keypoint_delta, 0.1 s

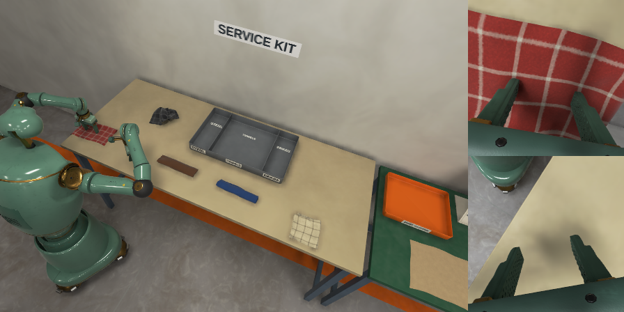R -492 1173 913, -25 96 9, -39 -18 90, 60. L -811 1273 1172, 0 100 1, -95 0 31, 66. Base. Camera 1287, 5 78 62, 100 -7 0

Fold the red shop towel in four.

R500500500 L498496500498500502507498499 B500500500
